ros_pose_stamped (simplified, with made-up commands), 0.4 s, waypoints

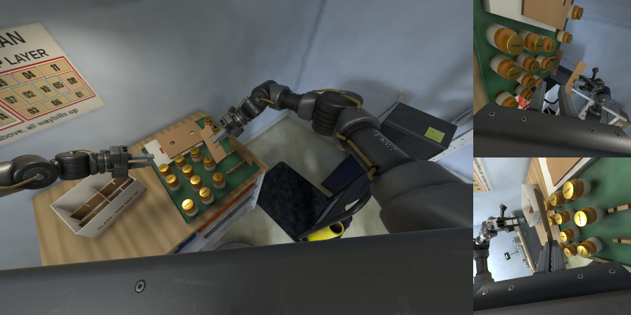R 569 48 222, -32 78 -54, 26 -47 -84, 2. L 493 303 218, 36 -79 -49, 33 -39 86, 25. Base. Head -5 55. Camera 122 -6 728, 57 -5 -82, -8 -100 0
right_pose: {position: {x: 0.5691, y: 0.0482, z: 0.2217}, orientation: {x: -0.854, y: -0.195, z: 0.077, w: 0.476}}
right_gripper: {position: 0.0019}
left_pose: {position: {x: 0.4934, y: 0.3031, z: 0.2175}, orientation: {x: 0.829, y: 0.241, z: 0.075, w: 0.498}}
left_gripper: {position: 0.0252}
base: {forward: 0.0000, left: 0.0000, turn_left: 0.000}
head: {pan: -0.081, tilt: 0.960}

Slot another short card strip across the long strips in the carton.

right_pose: {position: {x: 0.5526, y: 0.0815, z: 0.2413}, orientation: {x: -0.747, y: -0.134, z: 0.102, w: 0.643}}
right_gripper: {position: 0.0000}
left_pose: {position: {x: 0.5132, y: 0.2090, z: 0.2420}, orientation: {x: 0.733, y: 0.143, z: 0.103, w: 0.657}}
base: {forward: 0.0006, left: 0.0000, turn_left: 0.000}
